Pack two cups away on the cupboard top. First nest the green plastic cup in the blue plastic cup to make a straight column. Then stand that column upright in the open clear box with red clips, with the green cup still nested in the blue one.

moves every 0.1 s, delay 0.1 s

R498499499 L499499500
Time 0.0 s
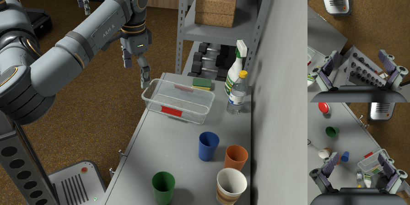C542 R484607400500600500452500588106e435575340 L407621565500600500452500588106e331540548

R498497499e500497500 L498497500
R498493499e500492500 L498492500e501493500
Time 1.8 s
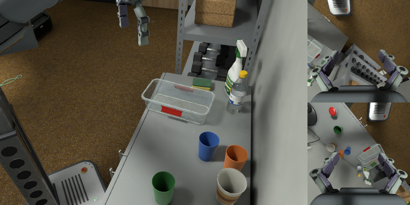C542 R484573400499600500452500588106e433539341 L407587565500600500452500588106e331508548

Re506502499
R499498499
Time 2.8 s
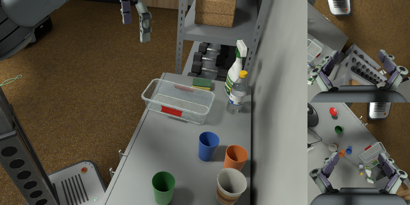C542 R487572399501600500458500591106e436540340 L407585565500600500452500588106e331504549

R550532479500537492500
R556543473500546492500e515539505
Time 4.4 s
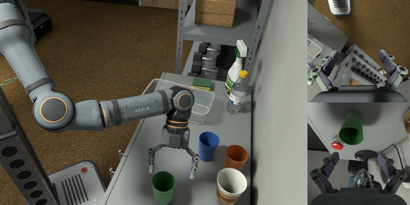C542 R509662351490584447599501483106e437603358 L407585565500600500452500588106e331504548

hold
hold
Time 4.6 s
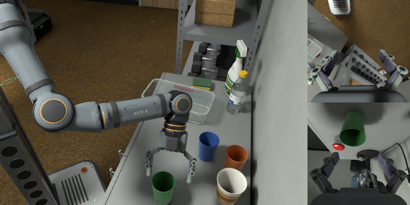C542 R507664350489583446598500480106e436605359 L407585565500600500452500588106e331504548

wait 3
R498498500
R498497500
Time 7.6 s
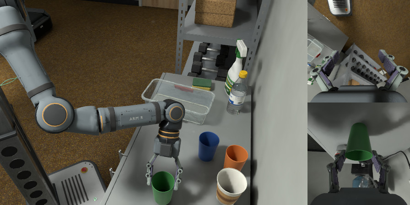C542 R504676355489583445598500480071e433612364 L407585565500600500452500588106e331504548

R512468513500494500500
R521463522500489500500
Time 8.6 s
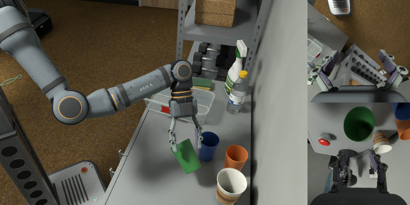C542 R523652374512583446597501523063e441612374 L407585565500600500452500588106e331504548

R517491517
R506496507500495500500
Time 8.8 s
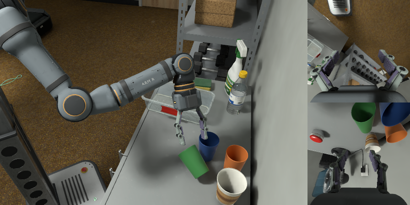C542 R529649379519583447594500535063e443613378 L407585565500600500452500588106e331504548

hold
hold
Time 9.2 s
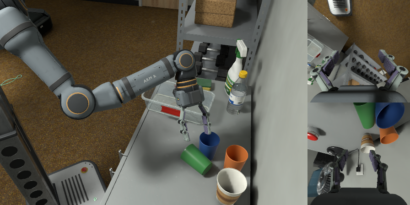C542 R530648381521583448592501539063e444613379 L407585565500600500452500588106e331504548

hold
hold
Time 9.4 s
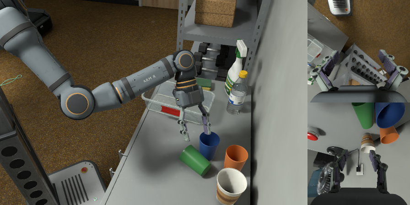C542 R530648381521583448592500539063e444613379 L407585565500600500452500588106e331504548

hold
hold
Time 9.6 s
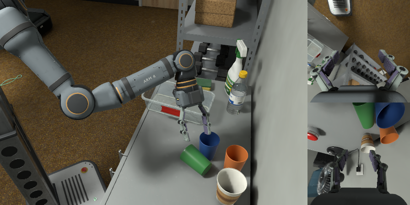C542 R530648381521583448592500539063e444613379 L407585565500600500452500588106e331504548

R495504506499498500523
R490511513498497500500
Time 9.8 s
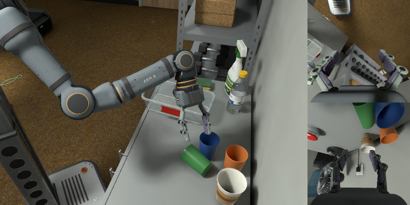C542 R530648381521583448592500539063e444613379 L407585565500600500452500588106e331504548

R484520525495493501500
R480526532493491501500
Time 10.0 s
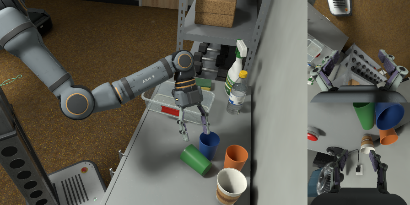C542 R529649383522583448591501540063e443615381 L407585565500600500452500588106e331504548

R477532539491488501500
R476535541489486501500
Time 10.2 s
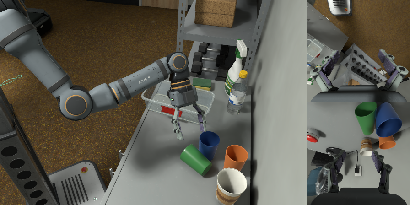C542 R526654388524581446589503545081e439618385 L407585565500600500452500588106e331504548

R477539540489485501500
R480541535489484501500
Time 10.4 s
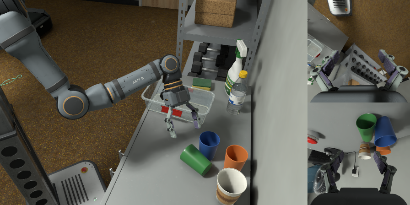C542 R523659395528578444586506551086e434623391 L407585565500600500452500588106e331504548

R489545523490486501500
R498546511491487501500
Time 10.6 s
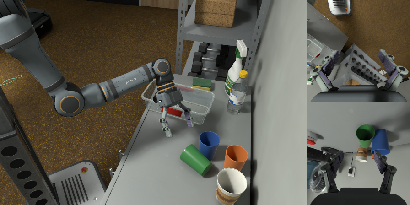C542 R519666401533574441581511558086e428627398 L407585566500600500452500588106e331504548

R506540500493491500500
R508530495496494500500
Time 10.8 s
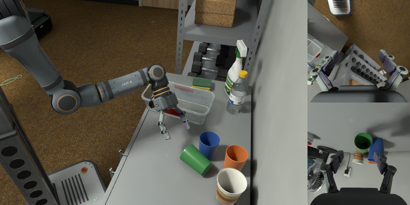C542 R518674404537571439576515563086e424628402 L407585566500600500452500588106e331504548

R506516494
R503507496500498500500
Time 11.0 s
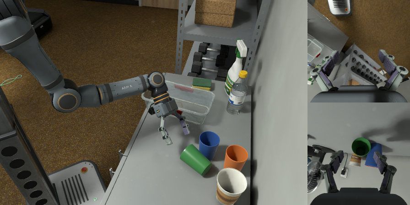C542 R519681404539568438573518566086e425628404 L407585566500600500452500588106e331504548

hold
R499499499
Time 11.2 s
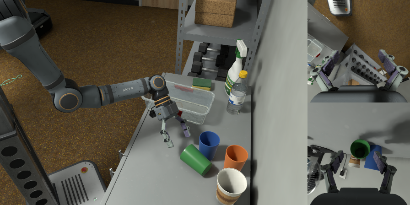C542 R520682403540568439573518567086e425628404 L408585565500600500452500588106e331504548

hold
hold
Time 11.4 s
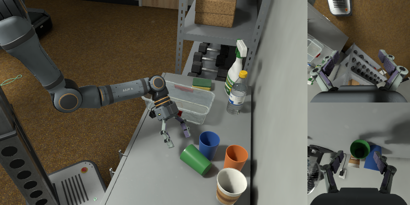C542 R520682403540568439572518567086e425628404 L407585565500600500452500588106e331504548

hold
R500500498
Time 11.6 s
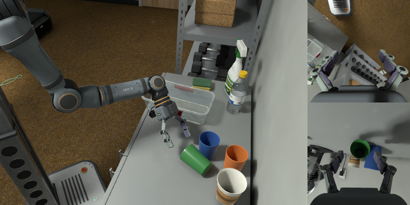C542 R520682403540568439572518567086e425628404 L407585565500600500452500588106e331504548

R500500498
hold
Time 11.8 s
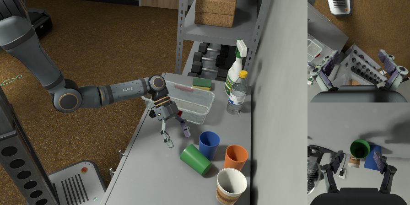C542 R520682403540568439572518567086e425628404 L407585565500600500452500588106e331504548

hold
R504505494499501499500
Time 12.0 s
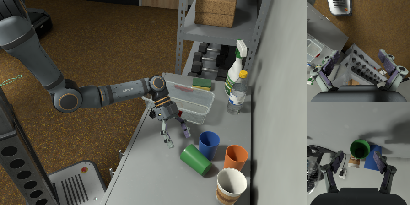C542 R520683403540568439572518567086e425628403 L407585565500600500452500588106e331504548

R508512488498503498500
R512518482498503498500
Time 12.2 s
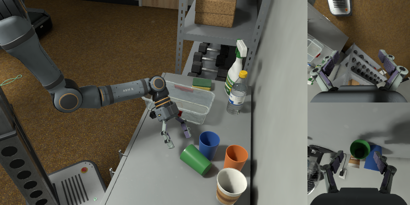C542 R521683402540568438572518567086e425628404 L407585565500600500452500588106e331504548

R514520481498502498500
R513518483
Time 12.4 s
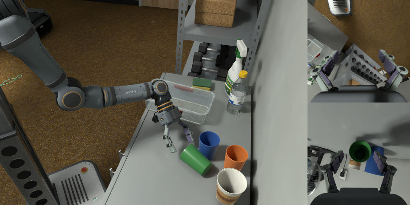C542 R523687399539566436574518565086e428627404 L407585565500600500452500588106e331504548

R510515487
R505508492
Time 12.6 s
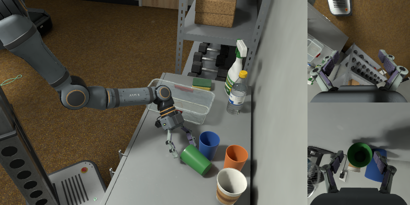C542 R526690396539565435575518564086e431625404 L407585565500600500452500588106e331504548

hold
hold
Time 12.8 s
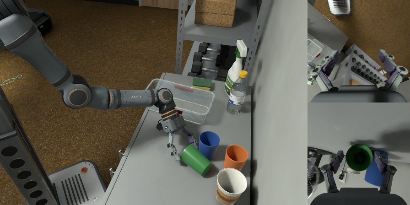C542 R527692395540565436575518564086e433625405 L407585565500600500452500588106e331504548

hold
hold
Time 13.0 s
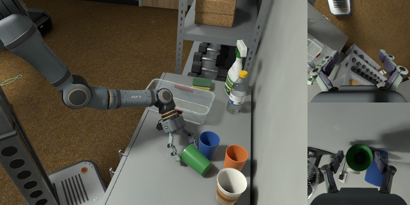C542 R527692395540566436574518564086e433625404 L407585565500600500452500588106e331504548

R500499499501500500477
hold
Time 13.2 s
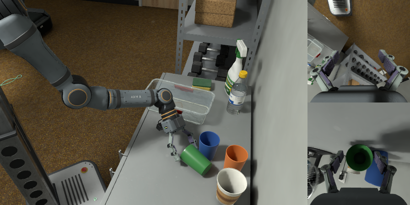C542 R527692395540566436574518564086e433625404 L407585565500600500452500588106e331504548

hold
hold
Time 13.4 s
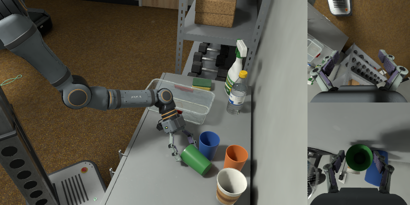C542 R527692395540566436574517564075e433625404 L407585565500600500452500588106e331504548

hold
hold
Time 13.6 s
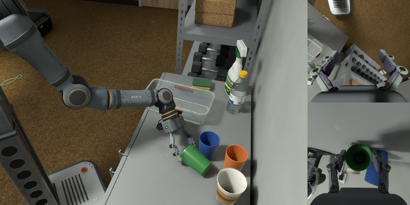C542 R527692395540566436574517565071e433625404 L407585565500600500452500588106e331504548

R498498499
R495493500
R492485500
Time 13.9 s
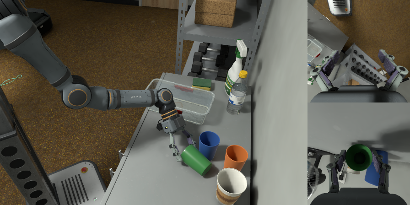C542 R527692395540566436574517565071e433625404 L407585565500600500452500588106e331504548

R487473500
R484461500
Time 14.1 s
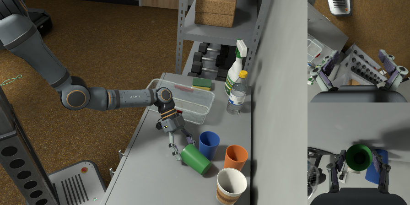C542 R526690395540566437574517565071e431625403 L407585565500600500452500588106e331504548

R484450500501500500500
R488441500504499500500
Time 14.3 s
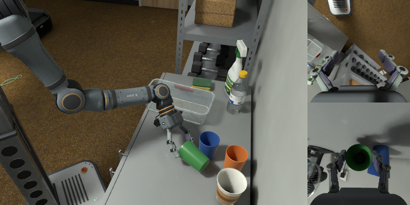C542 R524685395540566437574517565071e428627400 L407585565500600500452500588106e331504548

R493436499508498500500
R497435500512496500500
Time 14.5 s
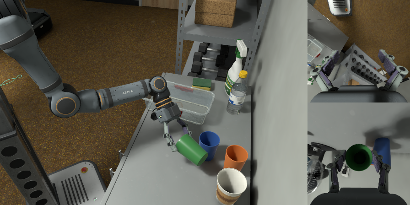C542 R521675395541567438574516566071e425628396 L407585565500600500452500588106e331504548

R498437500514496500500
R498441500514495500500
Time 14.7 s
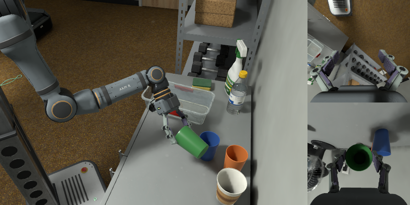C542 R521664396542571444572511568071e424627390 L407585565500600500452500588106e331504548

R498450500511496500500
R498463500507496501500
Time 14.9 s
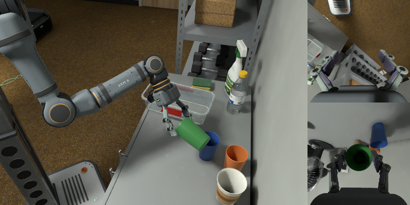C542 R520654396544576451570505571071e427624382 L407585565500600500452500588106e331504548

R498478500498489506500
R499489500490480512500
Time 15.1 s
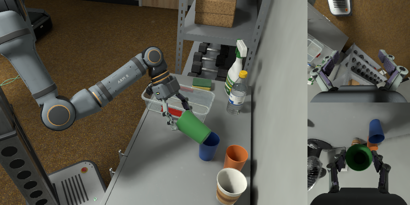C542 R520647396545578456568501573071e429621376 L407585565500600500452500588106e331504548

R500496499481466518500
R500499499476457523500
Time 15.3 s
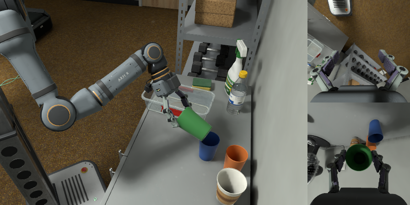C542 R520645396545579458561508579071e430619374 L407585565500600500452500588106e331504548

R499499499473452526500
R498499499471450527500
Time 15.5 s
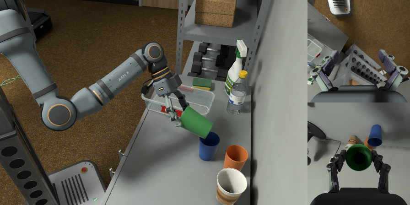C542 R520644396545579458539525589071e430619374 L407585565500600500452500588106e331504548

R498499499471450527500
R499499499471449527500
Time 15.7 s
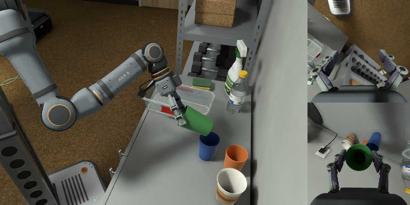C542 R520644396545579458507544590071e430619374 L407585565500600500452500588106e331504548

R499499500471449528500
R499499500471449528500
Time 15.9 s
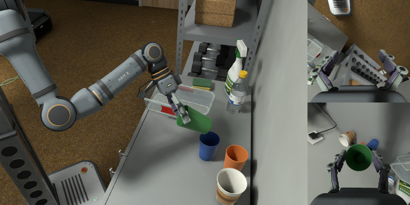C542 R520644396545579458473557578071e430619374 L407585565500600500452500588106e331504548

R499499500471449528500
R499499499471449527500
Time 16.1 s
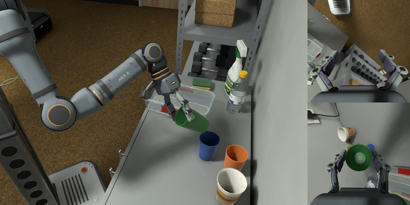C542 R520644396544579458443561555071e430619374 L407585565500600500452500588106e331504548

R499499499471449527500
R499499499471449527500
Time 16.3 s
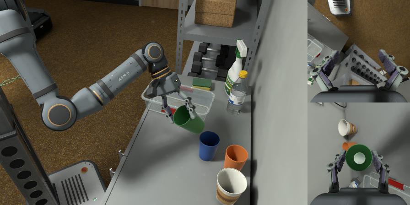C542 R520645396544579458421557524071e430619374 L407585565500600500452500588106e331504548

R499499499471449527500
R499499500472450527500
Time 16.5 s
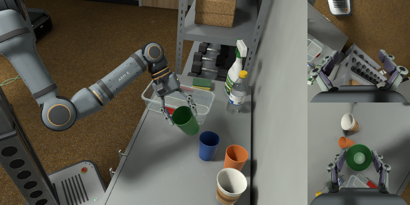C542 R520644396545579458411545489071e430619374 L407585565500600500452500588106e331504548

R499499500475456524500
R500499500480464520500
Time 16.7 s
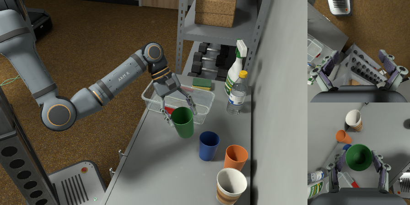C542 R520645396545579458414526457071e430619374 L407585565500600500452500588106e331504548

R508500500487477512500
R518500501
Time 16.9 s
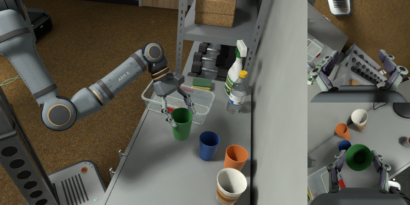C542 R520645396545579458424508435071e430619374 L407585565500600500452500588106e331504548

R534501502
R545502503500499500500
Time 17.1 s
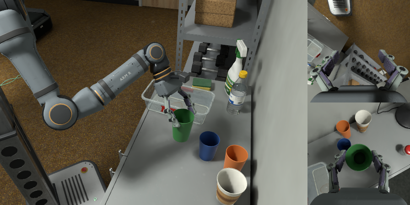C542 R522645396545579458431501428071e432619376 L407585565500600500452500588106e331504548

R551502503
R551502503
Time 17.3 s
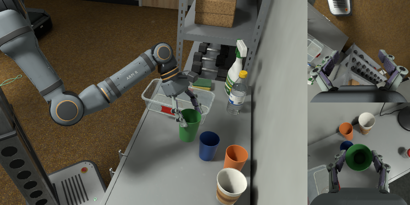C542 R530645397544579458431500428071e436619381 L407585565500600500452500588106e331504548

R542501503
R531500502
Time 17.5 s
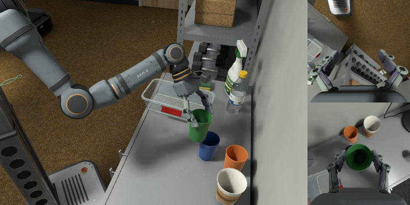C542 R539646397544579458431500428071e442618387 L408585565500600500452500588106e331504548

R516499502
R506498500
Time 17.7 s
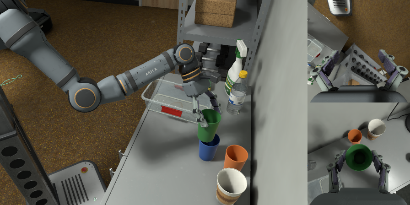C542 R545647398544579458431500428071e446616391 L408585565500600500452500588106e331504548

R501498499500500499500
R499498499
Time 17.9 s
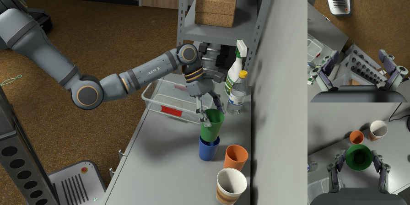C542 R547647398545579458431500427071e447615392 L407585565500600500452500588106e331504549

hold
R499501500
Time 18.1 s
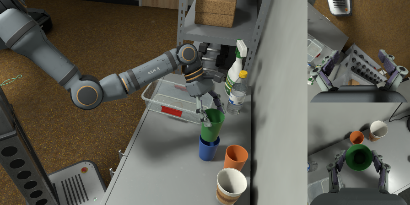C542 R547646398545579458431500427071e447615392 L407585565500600500452500588106e331504549

R499509499502500499500
R499519498504500497500
